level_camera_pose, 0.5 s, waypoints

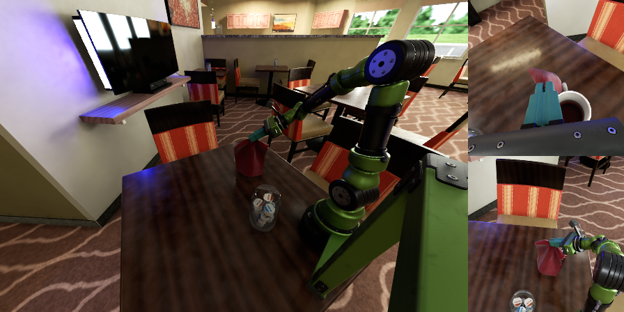R 81 355 600, -82 58 5, 6 0 100, 2. Camera 1385, 0 61 80, 100 0 0
R520589400418558505506500600002

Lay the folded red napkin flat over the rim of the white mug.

R521602418418558506507500600000
